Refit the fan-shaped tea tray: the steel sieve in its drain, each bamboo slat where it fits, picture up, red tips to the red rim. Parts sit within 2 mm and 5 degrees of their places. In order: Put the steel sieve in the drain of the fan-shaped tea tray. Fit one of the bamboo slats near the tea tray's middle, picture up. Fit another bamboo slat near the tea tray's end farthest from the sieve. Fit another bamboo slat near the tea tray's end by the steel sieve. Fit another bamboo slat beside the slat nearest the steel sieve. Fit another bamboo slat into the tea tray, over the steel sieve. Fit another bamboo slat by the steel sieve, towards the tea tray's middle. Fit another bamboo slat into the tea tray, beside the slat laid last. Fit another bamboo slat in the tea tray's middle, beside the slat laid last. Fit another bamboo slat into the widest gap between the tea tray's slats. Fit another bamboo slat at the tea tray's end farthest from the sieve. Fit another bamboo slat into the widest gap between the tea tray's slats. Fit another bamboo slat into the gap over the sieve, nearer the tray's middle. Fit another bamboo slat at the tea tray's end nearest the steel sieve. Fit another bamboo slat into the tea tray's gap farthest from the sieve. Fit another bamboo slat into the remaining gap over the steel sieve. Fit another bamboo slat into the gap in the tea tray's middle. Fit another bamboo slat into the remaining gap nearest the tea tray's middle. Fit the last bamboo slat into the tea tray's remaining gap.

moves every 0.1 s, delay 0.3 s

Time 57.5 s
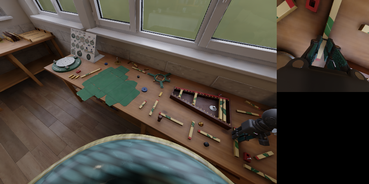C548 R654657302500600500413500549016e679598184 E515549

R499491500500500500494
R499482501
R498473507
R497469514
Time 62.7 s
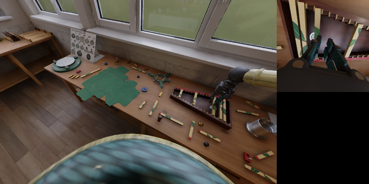C548 R632640356500600501426500567019e676531256 E515549

R451499482500526500500e488485517
R451499482500526500500e486485520
R451499482500527500500e484485523
R452500482499527501500
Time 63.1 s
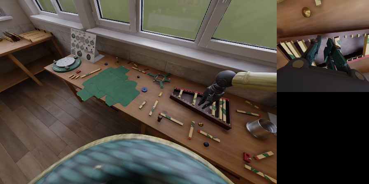C548 R611641348501600500457500590019e672525262 E515549

R452500483500526501500
R453500483500525500500e478485529
R455501484500524500500e477488530
R462505486500521501500e478492528
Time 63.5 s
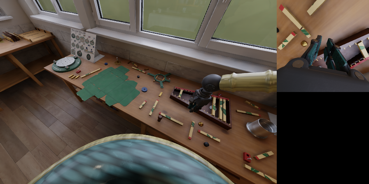C548 R590640339501600500496500600019e665518272 E515549

R469508489500518501500e481496526
R476512492500515501500e483502525
R482515494500512501500e487504522
R490515496500508500500e492507516
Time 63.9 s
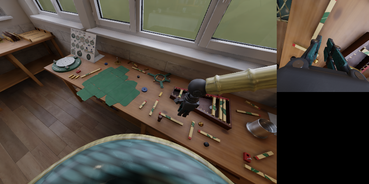C548 R571641332501600500532500595019e654511285 E515549

R496514498500505500500
R499513500
R500510500
R500506500
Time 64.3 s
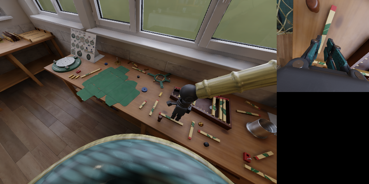C548 R562648329500600500549500587019e648512295 E515549

hold
hold
hold
hold
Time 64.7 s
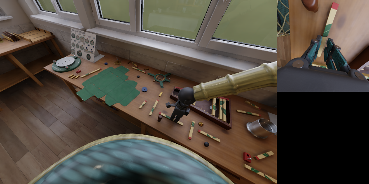C548 R562652329500600500551500586019e647515298 E515549

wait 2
R498504501
R497508501
R498509501
R500508500
R500505499
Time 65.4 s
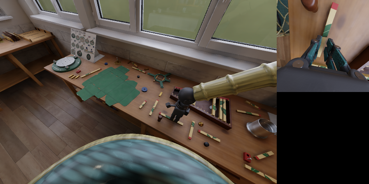C548 R562653329500600500550500586019e646516300 E515549

R500503499
hold
R500500500500500500491
hold
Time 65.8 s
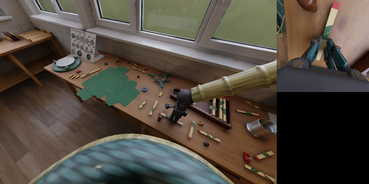C548 R562656329500600500550500586019e645517301 E515549

hold
hold
R499499500
R500492500500500500494e504497495
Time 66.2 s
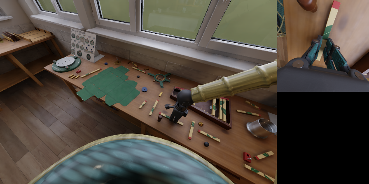C548 R562656329500600500550500586016e645517301 E515549

R501482500e506492488
R506473502500501500500e507486479
R512469505500504500500e511484471
R526471511500515500500e518488463
R539477515499527500500e522493460
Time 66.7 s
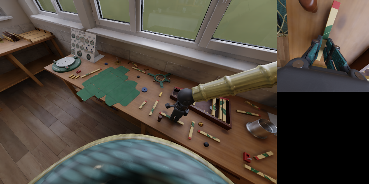C548 R562653329500600500550500586016e647516299 E515549

R545486517499532500500e521499464
R547493518500533499500e518503470
R547497519500533499500e515504474
R548500519500532499500e512505479
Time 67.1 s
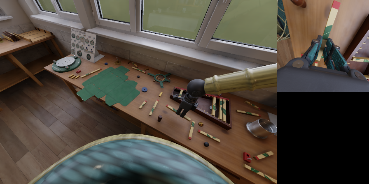C548 R573640334499600500569501573016e655511283 E515549

R549501519500532498500e511505482
R548500519500533498500e509505485
R546500519500532499500e507504488
R545501518500530499500e505503490
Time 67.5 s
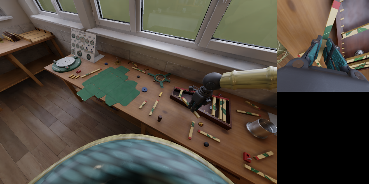C548 R594638342499600500595501531016e663513270 E515549

R540500515500527498500e503502493
R533500513500523498500
R525502510501517499500
R517504507501512499500
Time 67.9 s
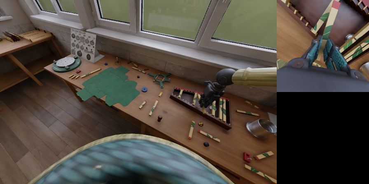C548 R617639351499600499597501477016e667515263 E515549

R510505504500508499500
R505506502500504500500
R501507501500502500500
R500507500
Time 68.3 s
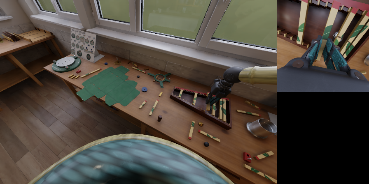C548 R627640355500600500589500454016e667516264 E515549

R499505500e502504502
hold
hold
R500499500
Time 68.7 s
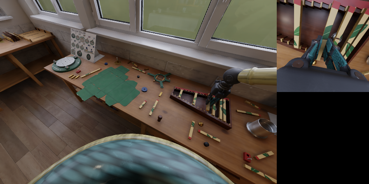C548 R628642356500600500588500452016e667516265 E515549

hold
hold
hold
R500502500
R500505501
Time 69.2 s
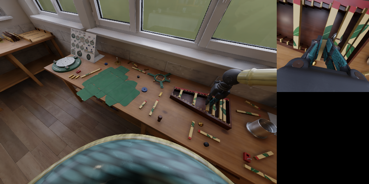C548 R628643356500600500588500452016e668518265 E515549

R499505501
R499504500
R499503499501500499500
R499503499
R499503500500500500500
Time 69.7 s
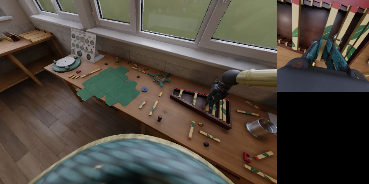C548 R628645356500600500588500452016e667518266 E515549

R500503500
R500502500
hold
hold
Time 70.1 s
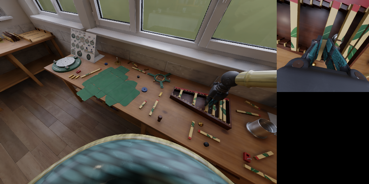C548 R628647356500600500588500452016e667518267 E515549

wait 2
R499500500500500500510
R499500500500500500503
R500495500
R500486500500501500500
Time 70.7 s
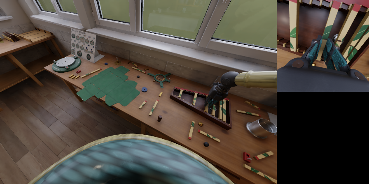C548 R628647356500600500588500452016e667519267 E515549

R502482491500506500500e503494483
R506483477500512500500e507495470
R510489463500517500500e510496459
R513495454500520500500e512499452
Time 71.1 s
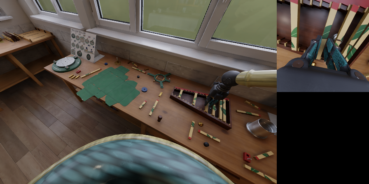C548 R628645356500600500587500451019e667517266 E515549

R513499451500522499500e512503448
R513499450499522499500e511506446
R513499451499521500500e508507447
R512500456499520500500e503501453
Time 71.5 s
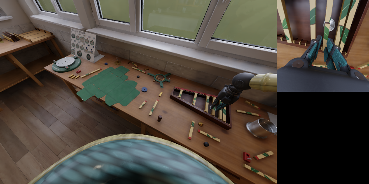C548 R633640341500600501573501432019e672516248 E515549

R511501458499519500500e491482467
R509500463499516499500e481464482
R508498468498514499500e478459492
R508498470498513500500e473455501
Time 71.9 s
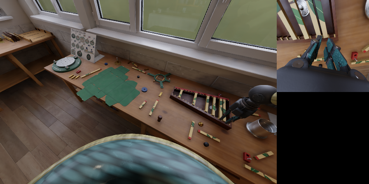C548 R639640320499600502548502412019e675519225 E515549

R510499469499514500500e464446512
R510499466499515499500e458444519
R510498464499516499500e458450519
R510498459500518500500e460458517
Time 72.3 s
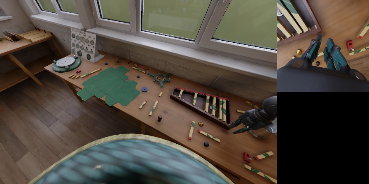C548 R643640305499600501527501404019e666502219 E515549

R513499453500521500500e462463515
R514499451499522500500e468472512
R514500451499521499500e475480508
R512503455499519499500e483487510
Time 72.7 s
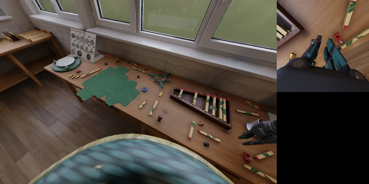C548 R649640286499600501497501400019e644476227 E515549

R510507462499517500500e491493514
R508511471499515500500e499500516
R506515478499512500500e506506516
R503517486499508500500e510510518
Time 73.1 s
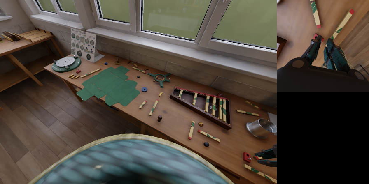C548 R654640268500600501470501405019e637470229 E515549

R502516493499505500500e511511519
R500514498e509510518
R499512500e508509516
R499508500e505506511
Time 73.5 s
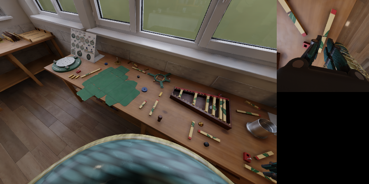C548 R657648257500600500452500412019e640474237 E515549

Re502502505
hold
hold
hold
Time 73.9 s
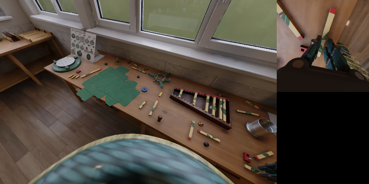C548 R658653257499600500451500413019e643476242 E515549

hold
hold
R500504500500501499500
R501509500
R501510500
